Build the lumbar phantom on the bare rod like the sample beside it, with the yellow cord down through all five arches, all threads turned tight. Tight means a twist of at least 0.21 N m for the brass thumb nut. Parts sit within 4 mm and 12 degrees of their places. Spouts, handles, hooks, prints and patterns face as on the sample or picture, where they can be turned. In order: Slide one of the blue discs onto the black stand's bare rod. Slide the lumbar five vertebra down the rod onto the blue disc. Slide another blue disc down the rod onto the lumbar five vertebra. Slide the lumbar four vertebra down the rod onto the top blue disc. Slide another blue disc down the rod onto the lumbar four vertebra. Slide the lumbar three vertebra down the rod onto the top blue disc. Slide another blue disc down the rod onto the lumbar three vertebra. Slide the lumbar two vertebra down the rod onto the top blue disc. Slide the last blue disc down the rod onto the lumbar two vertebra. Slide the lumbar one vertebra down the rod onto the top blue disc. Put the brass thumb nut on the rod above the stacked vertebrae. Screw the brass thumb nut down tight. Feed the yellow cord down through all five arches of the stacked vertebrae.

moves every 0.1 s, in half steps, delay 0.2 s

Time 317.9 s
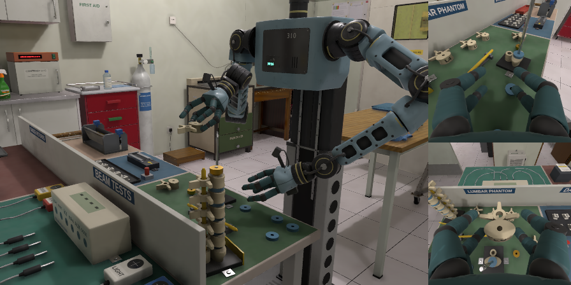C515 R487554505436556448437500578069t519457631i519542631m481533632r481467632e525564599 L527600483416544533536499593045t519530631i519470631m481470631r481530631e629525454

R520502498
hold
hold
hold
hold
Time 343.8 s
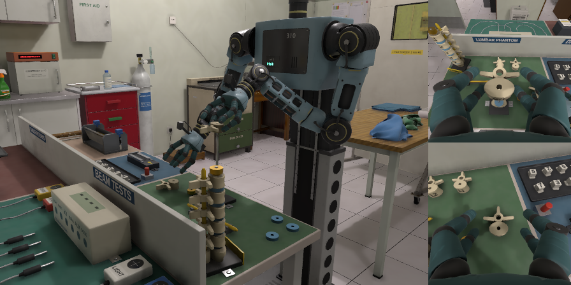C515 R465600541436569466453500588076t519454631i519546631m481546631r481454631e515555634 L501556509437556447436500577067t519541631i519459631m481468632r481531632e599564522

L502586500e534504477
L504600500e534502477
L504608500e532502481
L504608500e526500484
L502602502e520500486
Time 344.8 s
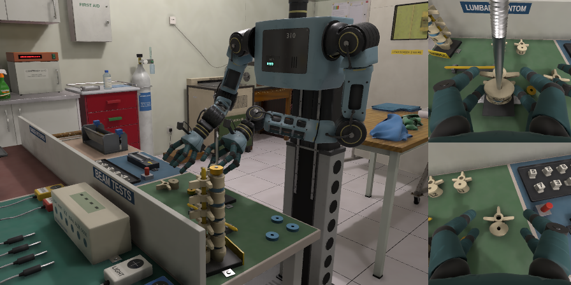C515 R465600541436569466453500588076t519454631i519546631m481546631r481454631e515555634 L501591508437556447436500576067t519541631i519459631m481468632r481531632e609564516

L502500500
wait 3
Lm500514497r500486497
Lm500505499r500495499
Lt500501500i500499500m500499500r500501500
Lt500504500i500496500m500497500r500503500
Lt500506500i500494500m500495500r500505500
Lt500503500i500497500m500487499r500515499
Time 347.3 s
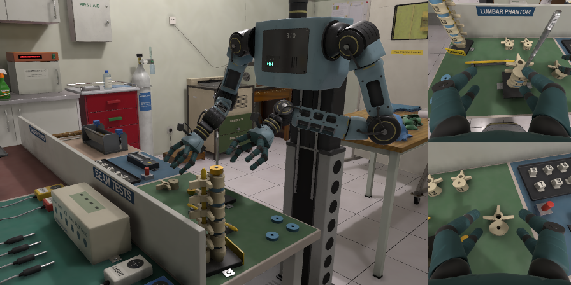C515 R465601541436569466453500588063t519460631i519539631m481539631r481461631e515556634 L523585503432555452442499582073t519544631i519455631m481455631r481545631e630560507

R502504500 L582552401496546510500e601388436
L580550403496546510500e584402471
L580552405496548510500e566430511
R500502502 L582554405496546508500e545460533
Re512504500 L582554405496544508500e524484526
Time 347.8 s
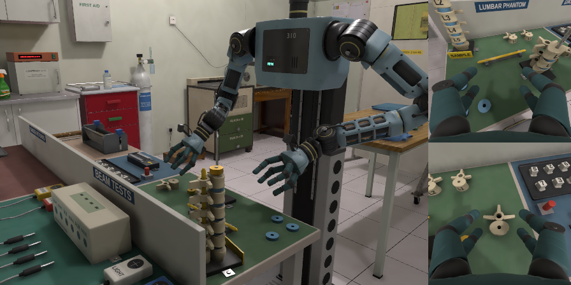C515 R465602541436569466453500588063t519460631i519539631m481539631r481461631e516556634 L539595481416549476471498596073t519544631i519455631m481455631r481545631e653539487

R500504502e520506498 L569542417496536508500e506494504
Re522508496 L551530435496528508500e494498484
L531516462498518504500e494498482
R500500502 Le496500488
hold
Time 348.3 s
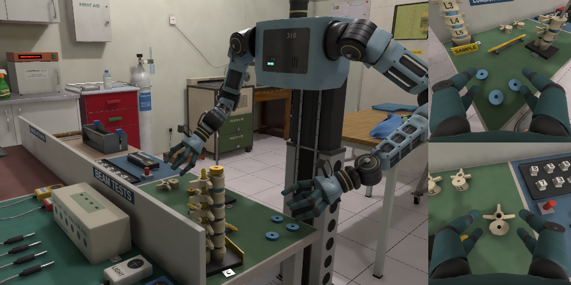C515 R465603541436569466453500588063t519460631i519539631m481539631r481461631e518556633 L554605464410544500500500600073t519544631i519455631m481455631r481545631e658533489

hold
hold
hold
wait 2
L498500502
L496500502
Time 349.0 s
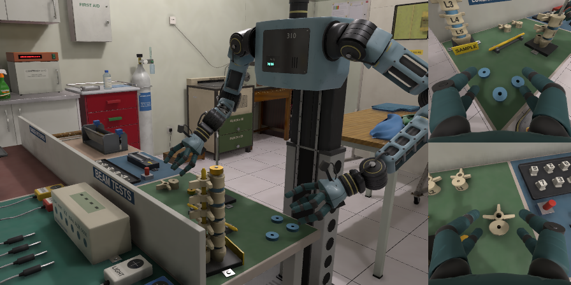C515 R465603541436569466453500588063t519460631i519539631m481539631r481461631e519557633 L555605463410544502502499600073t519544631i519455631m481455631r481545631e658533488

hold
hold
hold
L500510502t500495500i500506500m500506500r500495500
L498522502t500488500i500512500m500512500r500489500
L496532504i500512500m500512500r500488500
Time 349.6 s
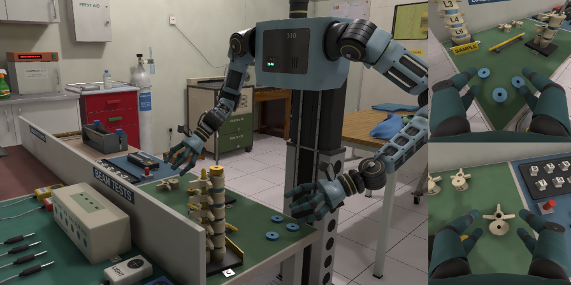C515 R465603541436569466453500588063t519460631i519539631m481539631r481461631e519557633 L554605463410544502502499600073t519544631i519456631m481455631r481545631e658533488

L494534504498500500500t500498500i500506500m500506500r500493500
L496534504t500496499i500506499m500507499r500494499
L496530502t500496500i500504500m500504500r500496500
L498524502t500495499i500506499m500505499r500495499
L498516502t500498500i500501500m500501500r500498500
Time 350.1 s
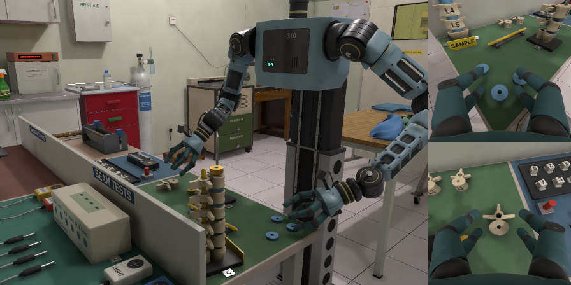C515 R465603541436569466453500588063t519460631i519539631m481539631r481461631e519557633 L553612464410543502502500600050t519533631i519468631m481468631r481533631e655538489

L498512502
L498510502
hold
hold
hold
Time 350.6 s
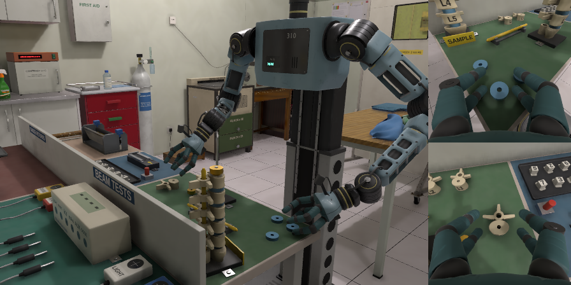C515 R465603541436569466453500588063t519460631i519539631m481539631r481461631e519557633 L553615464410544502502500600044t519530631i519470631m481470631r481530631e653541490

Lt500495500i500505500m500505500r500495500
Lm500510500
Lt500495500
L500504500t500495500i500505500m500505500r500495500
Lt500495500i500505500m500504500r500495500
hold
Lr500495500
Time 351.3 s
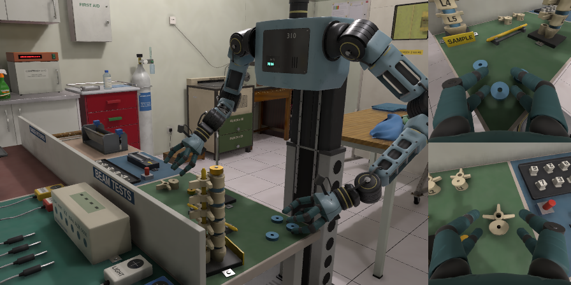C515 R466603541436569466453500588063t519460631i519539631m481539631r481461631e519557633 L553615464410544502502500600034t519524631i519475631m481476631r481527631e653541490

Lr500495500
Lt500498499i500503499m500505499r500495499
Lt500494498i500509497m500510497r500490497
Lt500491497i500514495m500516495r500484495
Lt500491497i500514495m500517494r500483494
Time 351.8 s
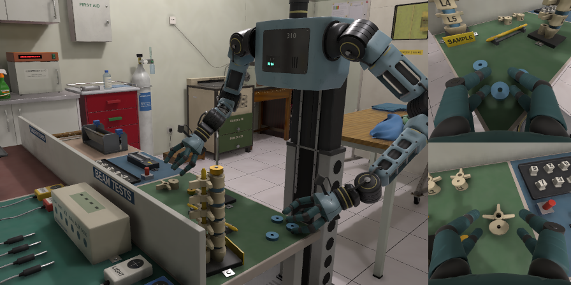C515 R466603541436569466453500588063t519460631i519539631m481539631r481461631e519557633 L553615464410543502502500600024t519520630i519480630m481477631r481525631e653541490

Lt500505502i500494503m500501501r500497501
Li500489504m500502501
Lr500497501
L500502500
R500500500500500498500 L498482500r500496500
